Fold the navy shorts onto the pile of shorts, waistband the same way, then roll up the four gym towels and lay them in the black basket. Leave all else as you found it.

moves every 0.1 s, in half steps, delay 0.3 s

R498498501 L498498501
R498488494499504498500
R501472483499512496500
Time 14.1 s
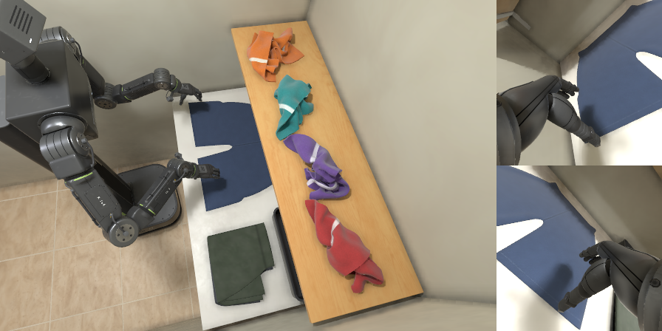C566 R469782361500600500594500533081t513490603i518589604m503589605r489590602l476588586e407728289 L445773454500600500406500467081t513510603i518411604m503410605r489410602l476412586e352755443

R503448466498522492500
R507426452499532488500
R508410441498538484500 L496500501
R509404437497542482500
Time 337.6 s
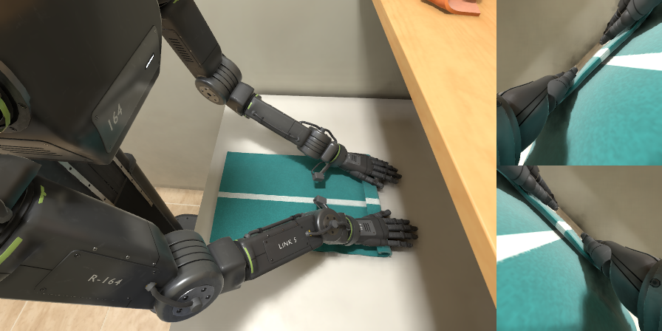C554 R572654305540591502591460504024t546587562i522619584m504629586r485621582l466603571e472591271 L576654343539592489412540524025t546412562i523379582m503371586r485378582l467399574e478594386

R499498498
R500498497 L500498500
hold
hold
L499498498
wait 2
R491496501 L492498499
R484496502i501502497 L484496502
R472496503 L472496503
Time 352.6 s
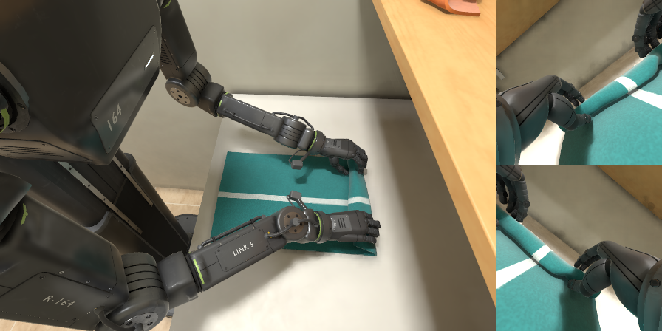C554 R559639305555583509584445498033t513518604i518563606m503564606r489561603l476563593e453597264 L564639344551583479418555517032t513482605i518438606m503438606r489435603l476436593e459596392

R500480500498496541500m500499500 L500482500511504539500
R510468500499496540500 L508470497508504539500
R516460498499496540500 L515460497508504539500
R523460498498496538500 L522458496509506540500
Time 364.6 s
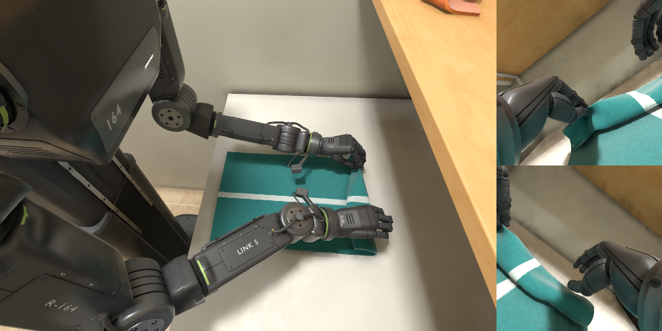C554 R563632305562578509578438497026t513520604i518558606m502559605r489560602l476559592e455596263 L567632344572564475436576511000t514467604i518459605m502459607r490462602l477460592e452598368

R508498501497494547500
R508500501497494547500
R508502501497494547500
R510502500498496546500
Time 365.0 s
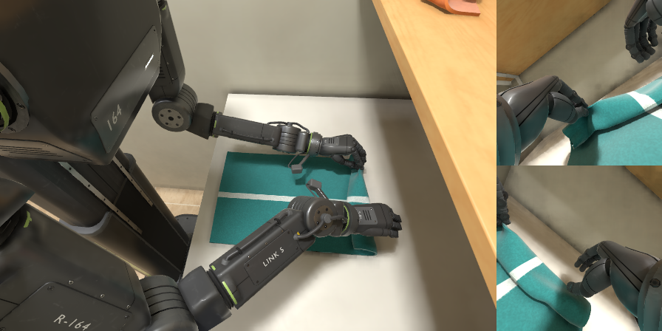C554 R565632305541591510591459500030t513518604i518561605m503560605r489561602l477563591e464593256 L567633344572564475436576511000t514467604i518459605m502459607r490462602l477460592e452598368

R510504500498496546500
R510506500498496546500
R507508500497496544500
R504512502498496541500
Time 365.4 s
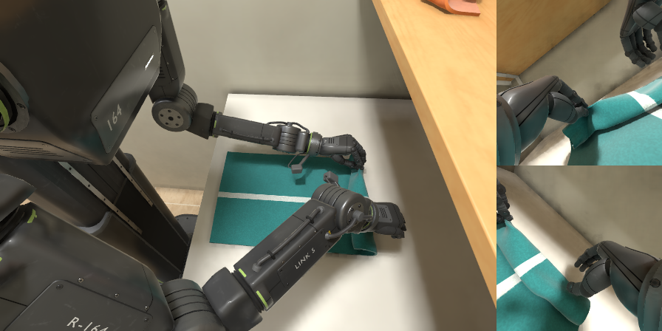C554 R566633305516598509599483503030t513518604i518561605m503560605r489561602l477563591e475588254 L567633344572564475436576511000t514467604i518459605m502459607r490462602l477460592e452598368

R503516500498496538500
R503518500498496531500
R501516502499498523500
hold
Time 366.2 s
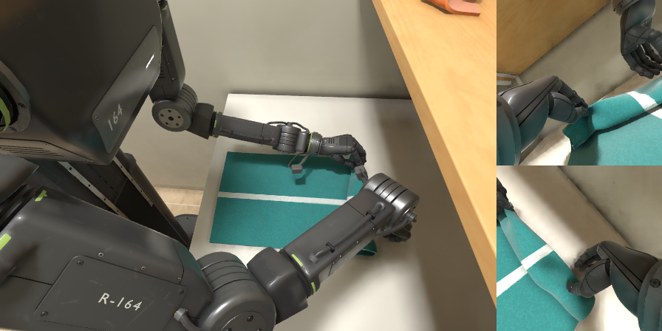C554 R567638305479598508598520506030t513518604i518561605m503560605r489561602l477563591e489580260 L567633344572564475436576511000t514467604i518459605m502459607r490462602l477460592e452598368

R497506500500500497500
R497512500499500496500
R494516499500500493500
R496516501
R496516501500500493500
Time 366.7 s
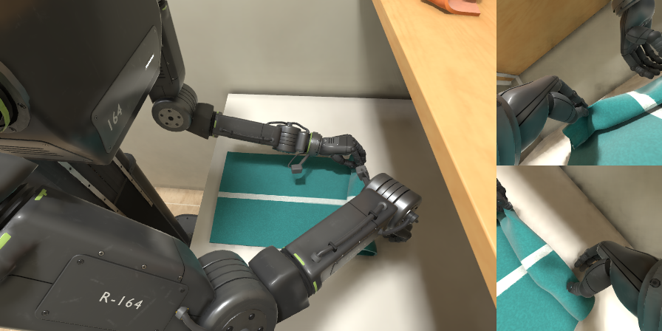C554 R567638305479597508598521506030t513518604i518561605m503560605r489561602l477563591e489580260 L567633344572564475436576511000t514467604i518459605m502459607r490462602l477460592e452598368

R497516500501502494500
R497512500
hold
hold
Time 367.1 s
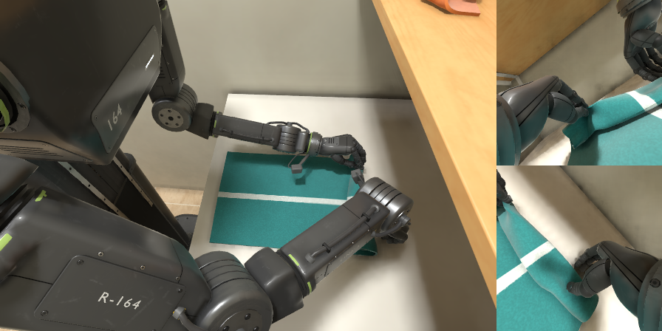C554 R566641305482598508598518506030t513518604i518561605m503560605r489561602l477563591e488581260 L567632344572564475436576511000t514467604i518459605m502459607r490462602l477460592e452598368

hold
Rt500502500i500497500m500497500r500497500l500497500
Rt500504500i500495500m500495500r500494500l500494500
Rt500504500m500495500
Rt500504500i500495500m500495500r500494500l500495500
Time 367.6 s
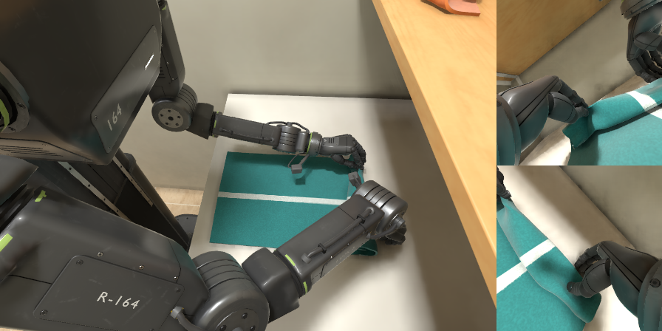C554 R566642305484598508599516506030t513518604i518561605m503560605r489561602l477563591e487581261 L567633344572564475436576511000t514467604i518459605m502459607r490462602l477460592e452598368

Rt500505500i500495500m500495500r500494500l500495500
Rt500505500i500495500m500495500r500494500l500495500
Rt500506500i500495500m500495500r500494500l500495500
Rt500506500i500495500m500495500r500494500l500495500
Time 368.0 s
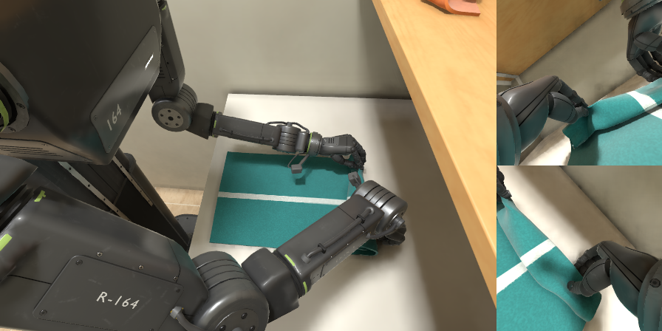C554 R566642305483598508599516506022t513520605i518555605m504554605r489554602l477556592e487581261 L567632344572564475436576511000t514467604i518458605m502459607r490462602l477460592e452598368

Rt500507500i500495500m500495500r500494500l500495500
Rt500508499i500494500m500495500r500494500l501495500
Ri500494500m500495500r500494499l501495500
Rt500504499i500493499m500495500r500495499l500495500
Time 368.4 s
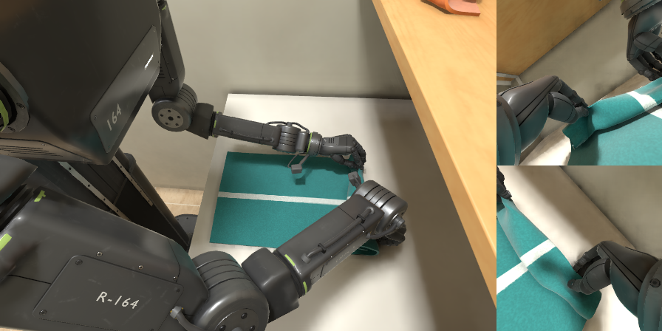C554 R566642305483598508599516506013t513523605i518549606m504548605r489546603l476550592e487581261 L567632344572564475436576511000t514467604i518458605m502459607r490462602l477460592e452598368

Ri500493498m500494500l500495500
Rt500506499i500497499m500499499l500496500
Rt501523493i499490496m500496497
R497502500t504538482i497482491m501492494
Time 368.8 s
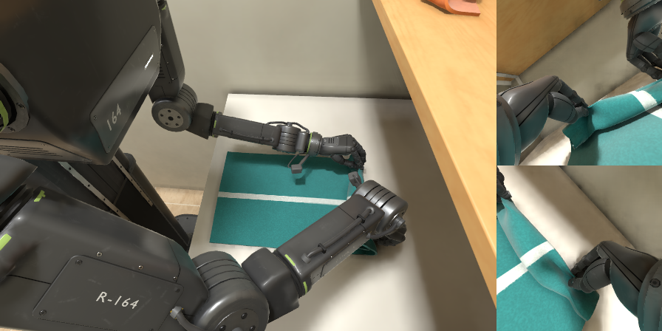C554 R566642305483598508599516506006t513524605i518543606m503542606r489540602l477543592e487581261 L567632344572564475436576511000t514467604i518458605m502459607r490462602l477460592e452598368

Rt506545473i496476487m501488493
hold
Ri496476486
Rt506543473i496476486m500485492
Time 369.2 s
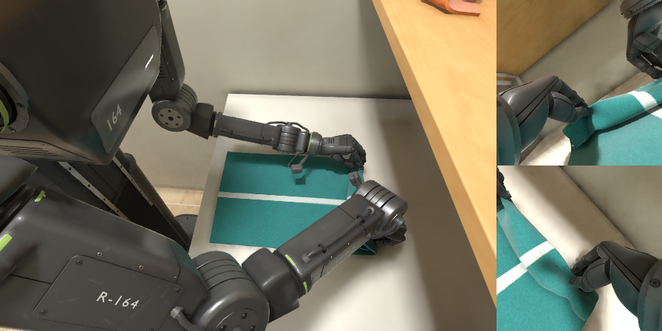C554 R566642305484598508599516506002t513528605i519542605m505543606r489539602l477540592e487581261 L567632344572564475436576511000t514467604i518458605m502459607r490462602l477460592e452598368

R497502500499500498500
R497498500499500491500
R494496499500500483500
R493490497502502472500e468518473
R492486499503504463500i496475485e459524470
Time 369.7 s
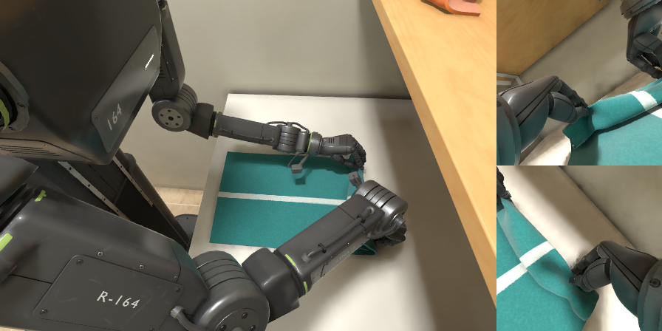C554 R567642305484598508599516506001t513529605i518542605m504543606r489539602l477540592e487581261 L567632344572564475436576511000t514467604i518458605m502459607r490462602l477460592e452598368

R490482500504504458500
R488482501503504456500m501484491
R488482501503504453500
R486482501503504453500
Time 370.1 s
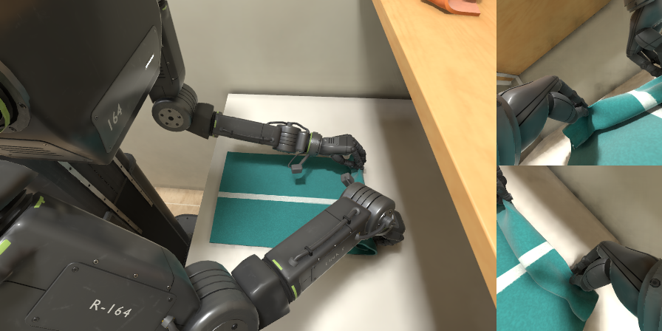C554 R567641305496600508600504505001t513529605i518542605m504543607r489539602l477540592e483584257 L567633344572564475436576511000t514467604i518458605m502459607r490462602l477460592e452598368

R484482502503504453500 L498500501
R484484502503504453500
R484484502502504454500
R484486502502504454500
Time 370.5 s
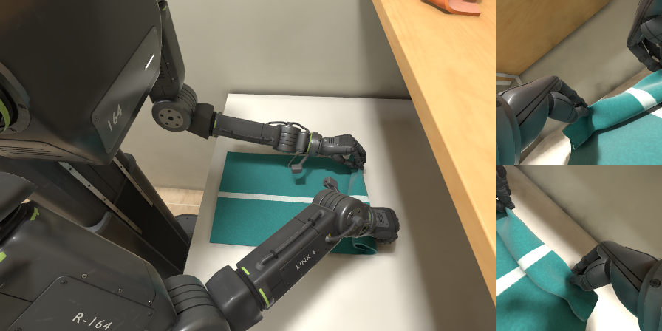C554 R566638305520597510598479502001t513529605i518542606m503544607r489539602l477540592e474589255 L567632344572564475436576511000t514467604i518458605m502459607r490462602l477460592e452598368

R481488501502504454500e431526538
R481490501502504454500e437522536
R480492502503502456500e454514526
R480496502502502462500e473506510
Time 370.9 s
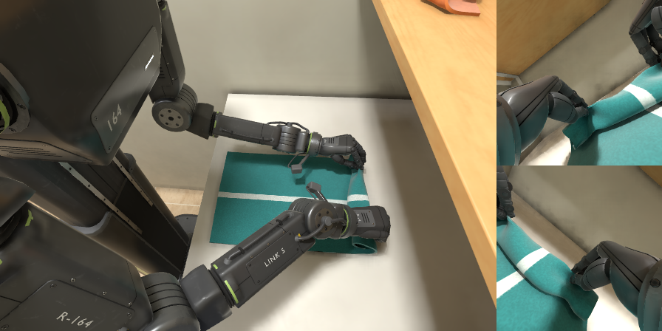C554 R565635305544589510590456500001t513530605i518543606m503545608r489539602l477540592e464593257 L567633344572564475436576511000t514467604i518458605m502459607r490462602l477460592e452598368

R484496502502502469500e490500497
R490496503502502476500e501498492
R492496503501500484500
hold
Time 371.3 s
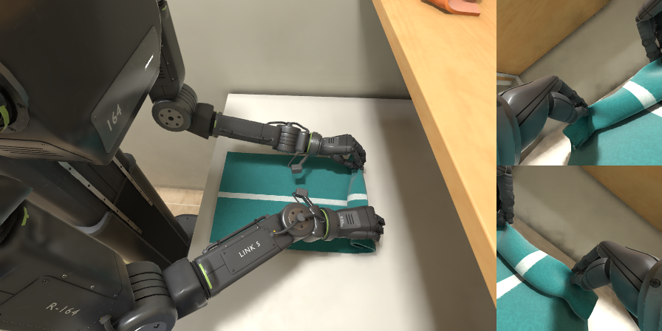C554 R562633305563577509577436498001t513531604i518543606m503545608r489539602l477540592e455596262 L567633344572564475436576511000t514467604i518458605m502459607r490462602l477460592e452598368

hold
hold
hold
hold
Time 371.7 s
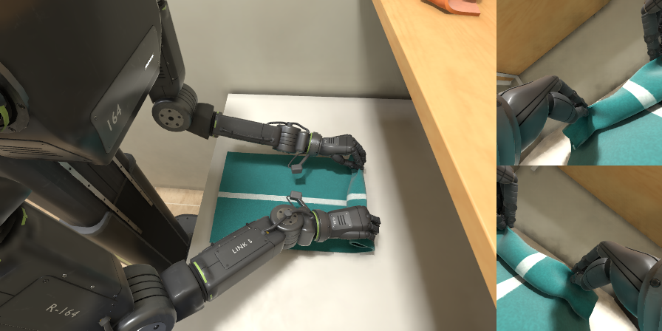C554 R561633305571570510570429497001t513531604i518544606m503545608r489539602l477540592e455596261 L567633344572564475436576511000t514467604i518458605m502459607r490462602l477460592e452598368

hold
R497498500500500497500 L496498501e500500510
R496500501501500494500 L491500501e495502511
R490502500501502492500 L484502502e489500513
R487504502500502490500 L478504501
R481506501500500490500 L477506502
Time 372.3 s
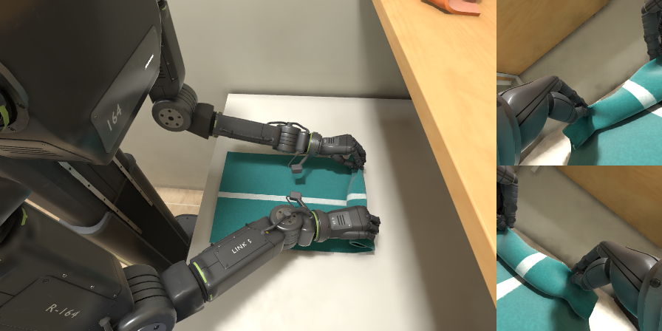C554 R561633305572569510570428497001t513531604i518544606m503545608r489539602l477540592e455596260 L567633344572564475436576511000t514467604i518458605m502459607r490462602l477460592e452598368

R480506502 L480506502
R480506502501500494500 L482504503e487500507
R480504502 L486504501e491500509
R484504502 L488502501e493500510
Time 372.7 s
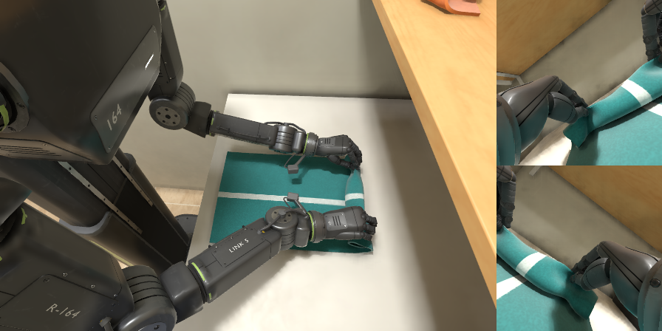C554 R560633305575566509566425496001t513531604i518544606m503545608r489539602l477540592e455596260 L565633344572564475436576511000t514467604i518458605m502459607r490462602l477460592e450598370

R487502502 Le496500508
hold
L497500500
hold
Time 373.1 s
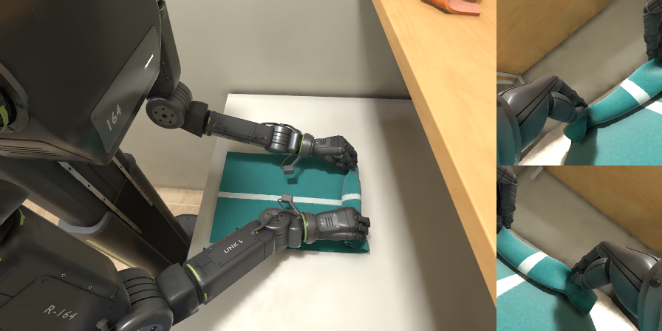C554 R557634306576564509565424496001t513531604i518544606m503545608r489539602l477540592e454596259 L562634345572564475436576511000t514467604i518458605m502459607r490462602l477460592e448598371

hold
L497498500
hold
R496498498 L496498501
R493500500 L493500500
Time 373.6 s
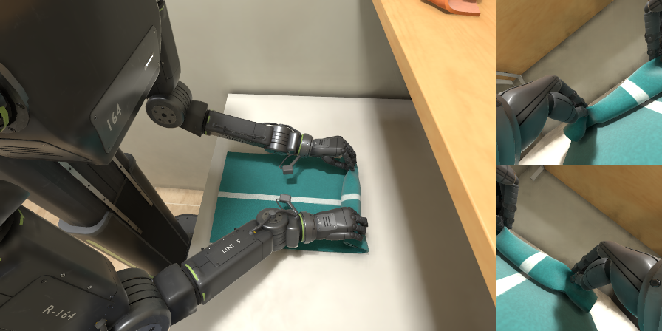C554 R556635306576564509564424496001t513531604i518544606m503545608r489539602l477540592e453596259 L562634345572564475436576511000t514467604i518458605m502459607r490462602l477460592e448598372

R488500501498500501500 L487500502498500501500
R482500503500500503500 L481500501500500503500
R480500502 L477502502e483498515
R478502501500500503500 L477502502e482498516
R478502501500500503500 L478502504501500502500e482498513
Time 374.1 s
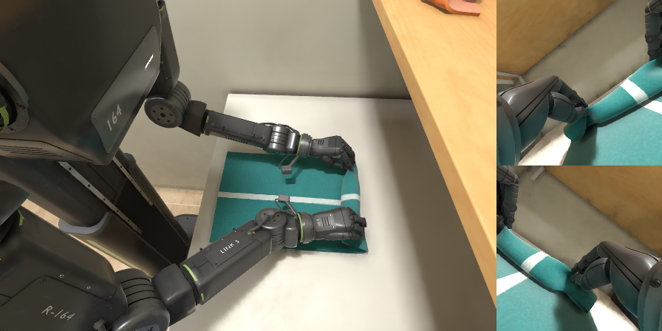C554 R555635306576564509565424496001t513531604i518544606m503545608r489539602l477540592e453596259 L561634345572564475436576511000t514467604i518458605m502459607r490462602l477460592e447598372

R481504501 L480504502e483498507
R484502502 L481502501500500503500e486498505
R487502502501500502500 L486502501500500503500e490498503
Le492500503
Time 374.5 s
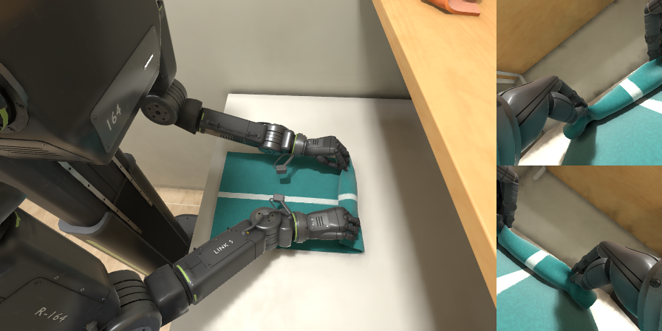C554 R552635306575566509566425496001t513531604i518544606m503545608r489539602l477540592e450597259 L557635345571565475435575511000t514467604i518458605m502459607r490462602l477460592e444598374

R493500500
L496500501
hold
hold
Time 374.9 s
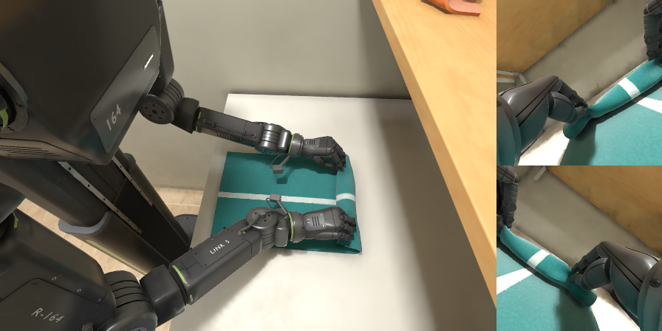C554 R550636307574567509567426496001t513531604i518544606m503545608r489539602l477540592e448597258 L555635345570567475434574511000t514467604i518458605m502459607r490462602l477460592e442597375

hold
R497504500497498507500 L497502500502502506500
R497508500498498514500 L496506501504502512500
R497510500498498518500 L494510502506502518500
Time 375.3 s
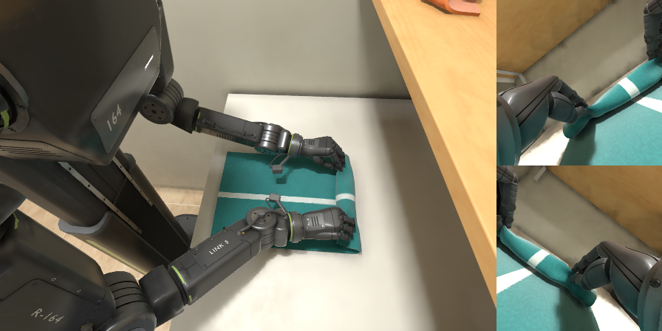C554 R550636307574567509567426496001t513531604i518544606m503545608r489539602l477540592e448597258 L555636345570567475434574511000t514467604i518458605m502459607r490462602l477460592e442597375

R497510502500498520500 L493510500504502519500
L493508500503502515500
hold
R497500500500500503500
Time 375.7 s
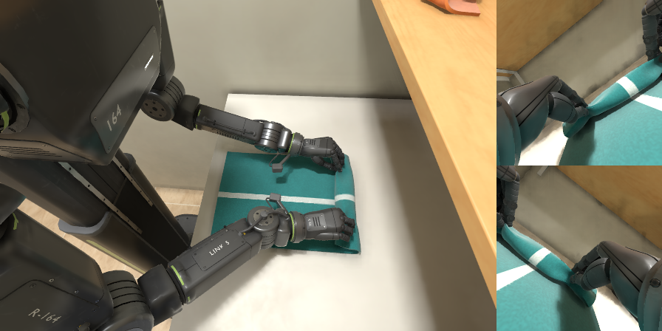C554 R550637306569572509572431497001t513531604i518544606m503545608r489539602l477540592e447597259 L555637345565572476429569513000t514467604i519458605m502459607r490462602l477460592e442597377

R497500500
hold
hold
hold
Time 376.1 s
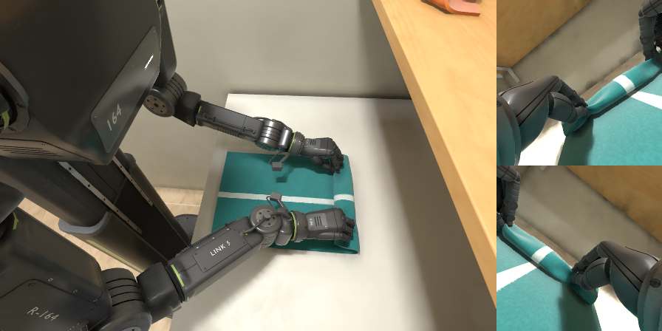C554 R549638307565575510576435498001t513531604i518544606m503545608r489539602l477540592e446597260 L554638345562575476426565515000t514467604i519458605m502459607r490462602l477460592e443597381

L498500501
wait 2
R497496500500500507500t505537478i496476488m501485491r500502501l499502501 L496498501502500506500t504464478i496522488m502512492r500498501l499498500
R494494499499498516500t502519491i499493496m500499497r499511502l498509501e500498493 L493494500505500514500t501483491i499504497m501498498r500493500l498490501
R493490500499498526500t500494499i499512499m500512498r499517501l499521501 L491490501508502524500t499508499i500486500m501486499r499479501l498480501
R493488500498496531500t499485500i500519499m500514498r500521500l501522500 L490488500508502531500t499518501i500481500m501480499r500479500l501477500
R492488503497496537500t500481501i499519499m500515498l502515499 L491488501510504537500t499522501i499480499m501481499r500486500l502484499e547486592
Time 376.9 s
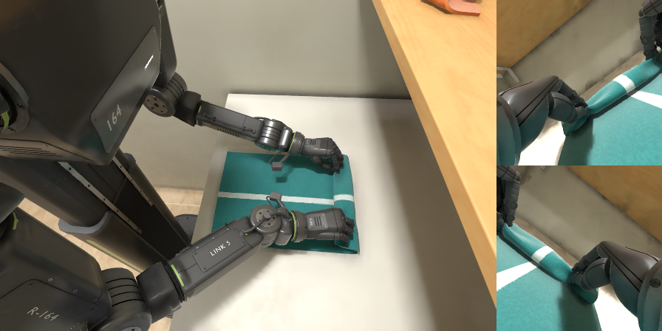C554 R549638307565576510576435497001t513531604i518544606m503545608r489539602l476541592e446597260 L554638346561575476426565515000t514467604i519458605m503459607r490462602l477460592e443597382

R492488503497496540500t500487501m500510499r501509499 L492490499509504540500t499515501i499488499m500488499r501491499l502493499e556484588
R492488503498496541500t500495500i499504500m500505500l501503499 L493488500511504539500t500505500i499496500m500496500l501498499e566482581
R494488502499494543500i500499500m500501500 L494488499509504540500e567482562
R498486501499494543500t500501500 L498486501511504539500t500499500i500501500m500501500r500499500e572480549
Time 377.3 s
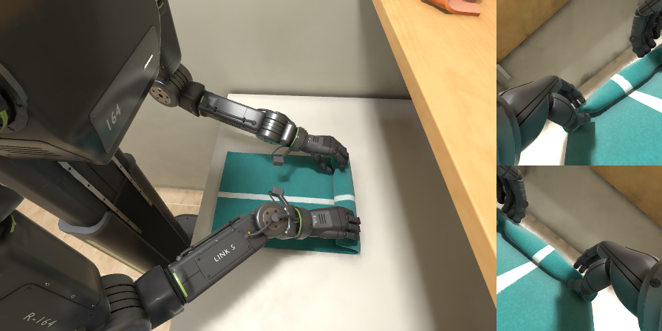C554 R548637307552585510585448499027t513520604i518560605m503559605r489560603l476563593e447597257 L552637346549585479417552518028t513480604i519440606m504440606r489441603l476437593e446596391

R506482501499496543500 L504482499510504542500t500499500i500501500e576482534
R514480499498496541500 L513480498512504541500e584482521
R522480499498496541500 L522480496510504542500
R530482498498494541500 L531482495511504539500
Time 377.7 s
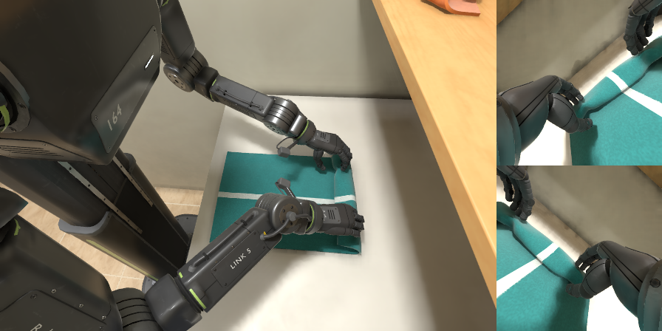C554 R547636307532594510595468501036t513515604i518564605m503564605r489564602l477566592e455594252 L551636346529594484408532522037t513485604i518436605m504436606r490436602l477435592e457593402

R538484497498496541500e588466506 L538484495509504540500
R542486497498496538500e587462508 L543486494509504536500
R544490496497496534500 L543490494509504533500
R538492495500498527500 L538492495506504525500
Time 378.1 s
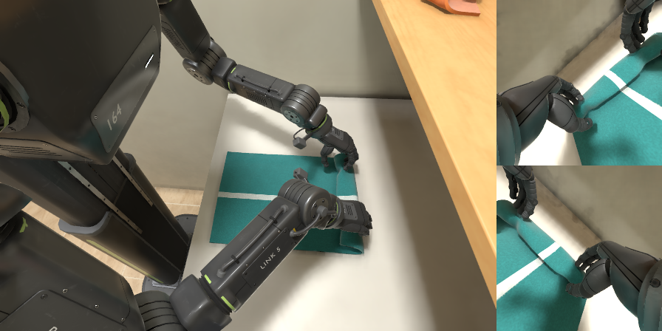C554 R549633307509599509600491504035t513516604i518563605m503563605r489564602l477566592e466591251 L554633346507599490404509525036t513485604i518437605m504437605r490436602l477435592e470591404

R529494496500498520500 L529494496504502519500
L518496497503502510500
hold
L500498500501500502500
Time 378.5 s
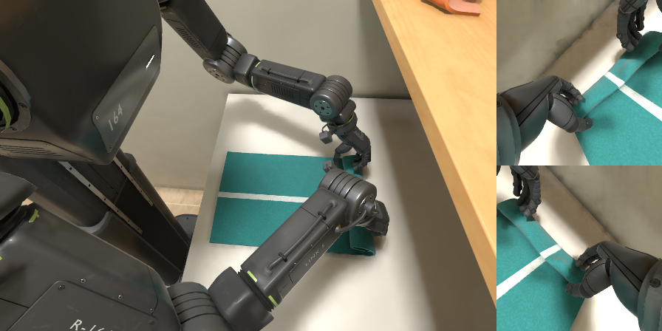C554 R556632306489599508599511506035t513516604i518563605m503563605r489564602l477566592e479585253 L560632345488599495404489527036t513485604i518437605m504437605r490436602l477435592e483588400

hold
hold
R500500500
hold
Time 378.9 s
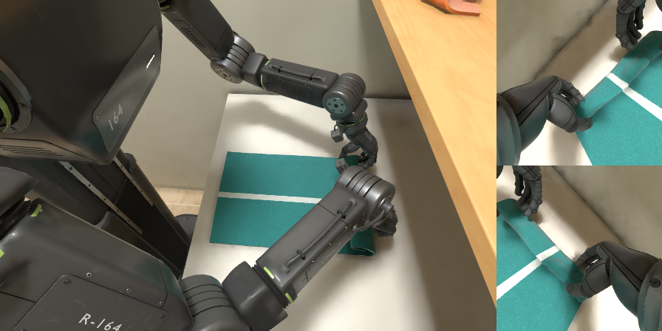C554 R558632306484598508599516506035t513516604i518563605m503563605r489564602l477566592e482584254 L562632345483598496405484528036t513485604i518437605m504437605r490436602l477435592e487587398

hold
hold
R504498499t500501500r500497500l500497500 L506498498t500497500i500502500m500501500r500503500l500502500
R513498498t500510499i500495500m500498500 L513500498t501486497i500507499m500504499
R525502497t500502500i500498500r500498500l500498500 L525502497t500496500i500502500m500501500
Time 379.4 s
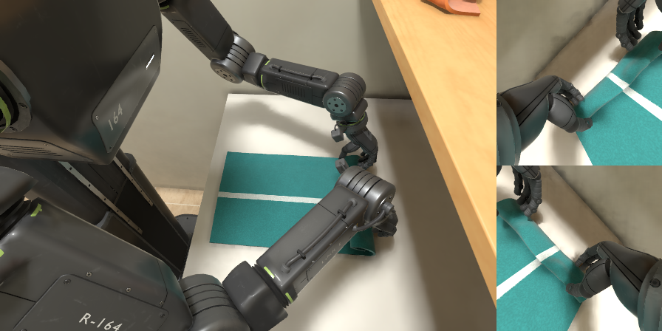C554 R558632306484598508599516506035t513516604i518563605m503563605r489564602l477566592e482584254 L562632345482598496405484527036t513485604i518437605m504437605r490436602l477435592e487587398

R532506497t500508499i500496500m500498500l500499500 L532506497t501486497i500508498m500505499
R531512495t500497500i500501500 L531512495t499506501i500498500m500500501
R524520495 L525520497
R515528497i500501500 L513530498i500496501
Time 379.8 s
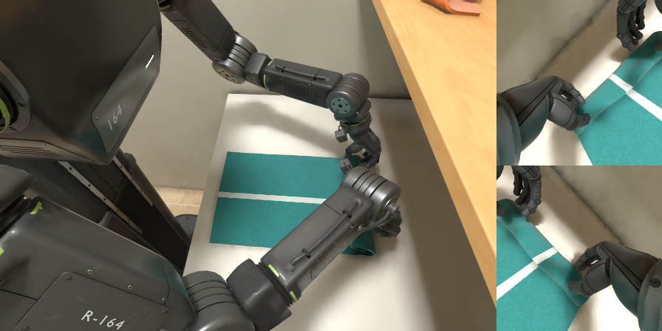C554 R561632306484598508599515506028t513521604i518560605m503562605r489561602l477563592e483583255 L565632344482598496405484527025t513477603i518441605m504439605r490439602l477437592e489586397

R506536498 L506534498
R500536500 L500536500
R498534501 L499534498
R498526501 L497528500
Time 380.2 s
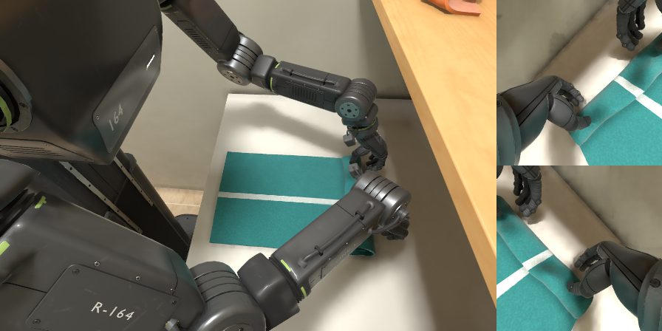C554 R565636305484598508599516506030t513518604i518561605m503561605r489561602l477563592e486582257 L569636344482598496405484527030t512481604i518440605m504439606r490439602l477437592e492586394

R497520500 L497520500
hold
hold
R499502498
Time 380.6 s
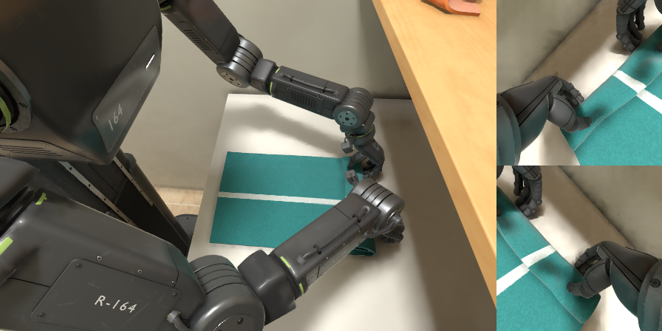C554 R565641305484598508599516506030t513518604i518561605m503561605r489561602l477563592e486582260 L569641344482598496405484527030t512482604i518440605m504439606r490439602l477437592e492586392

Rt500500501
Lt500501501
Rt499500501
Rt499505500i500496500m500496500r500495500l500495500 Lt500496500i500504500m500506499r500505500l500505500
Rt499506499 Lt500495500m500506500
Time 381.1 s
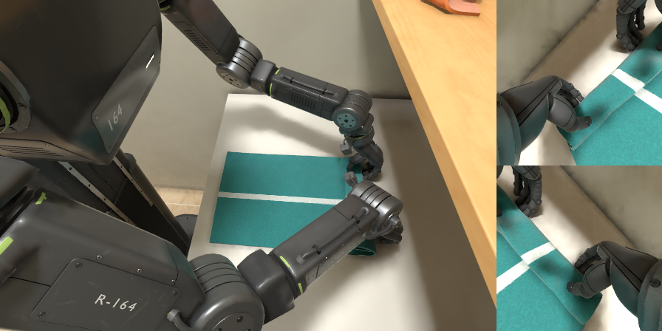C554 R565642305484598508599516506030t513518604i518561605m503561605r489561602l477563592e486582260 L569642344482598496405484527030t513482604i518440605m504439606r490439602l477437592e491586392

Ri500496500m500496500r500495500l500495500 Li500505500r500505500l500505500
Rt500506499i500495500m500496500r500495500l500495500 Lt499495500i500505500m500505500r500505500l500505500
Rt500505500m500496500r500495500l500495500 L500502500t499495500i500505500m500506500r500505500l500505500
Ri500495500m500496500r500495500l500495500 Lt499494500i500505500m500506500r500505500l500505500
Rt500505500i500494500m500496500r500495500l500495500 Lt499493500i500505500m500506500r500505500l500505500
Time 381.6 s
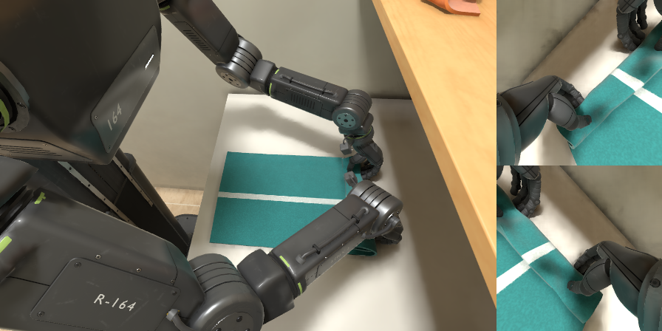C554 R565642305484598508599516506024t513521605i518557605m503557605r489556602l477558592e486582260 L569642344482598496405484527023t513479605i518443605m504444606r490444602l477442592e491586392

Rt500502499m500496500r500495500l500495500 Lt499497499i500506500m500506499r500505500l500505500
Ri500493499m500496500r500495500l500495500 Li500506500m500506500r500505500l500505500
Ri500493499m500495500r500494500l500495500 Li500506500m500506500r500505500l500505500
Ri500494500m500495500r500494500l500495500 Li500507499m500506499r500505500l501505500
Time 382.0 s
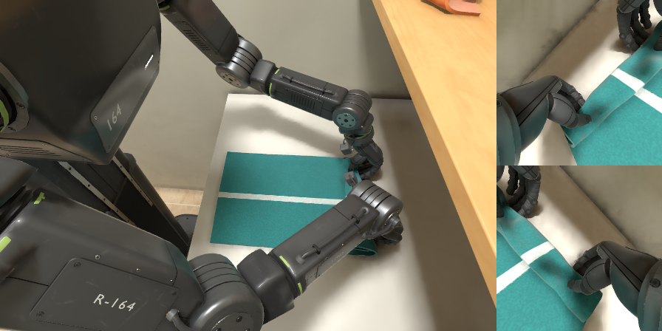C554 R565642305484598508599515506019t513522605i518553606m503553605r489550602l477552592e486582260 L569642344482598496405484527016t513478606i518449606m504450606r490450602l477448592e492586392

Ri500494500m500495500r500494500l500495500 Li500507498m500507499r500505500l501505500
R497502500i500493499m500495500r500494500l501494500 Li500507498r500505500l500505500
Rt500502500i499492498m500495500 Lr500504500l500505500
Ri499493498m500494500
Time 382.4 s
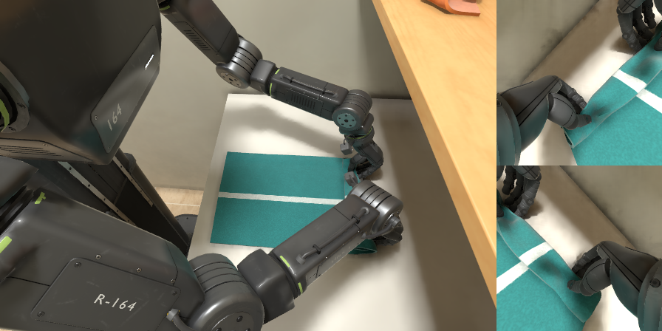C554 R565642305484598508599516506014t513521605i518547606m503548605r489544603l476545592e486582260 L569642344482598496405484527011t513479605i518454606m504457606r490456602l476454592e492586392

Rm500494499 Lt500491498i499502499
Rt501517496i499491496m500496497 Lt502474492i498510496m501507496
R497500500500500497500t503533488i498483492m501493495 L497500500499500496500t504460481i497518490m501511493
R496498498500502490500t506545476i496476486m501489493 L497496500497500490500t506456475i497522487m501513491
